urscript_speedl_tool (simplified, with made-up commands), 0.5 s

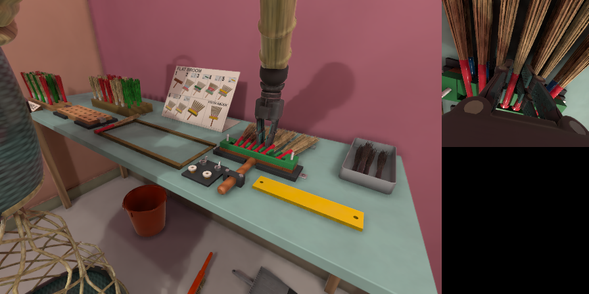R 163 302 658, 0 100 0, 84 0 -55, 20. Base. Camera 355, 1 45 89, 100 -2 0

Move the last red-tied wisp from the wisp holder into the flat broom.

speedl(in_tool([-0.013, -0.018, -0.079, 0.00, 0.00, 0.00]), a=5)
rq_move(203)
set_base([0.000, 0.000, 0.000])
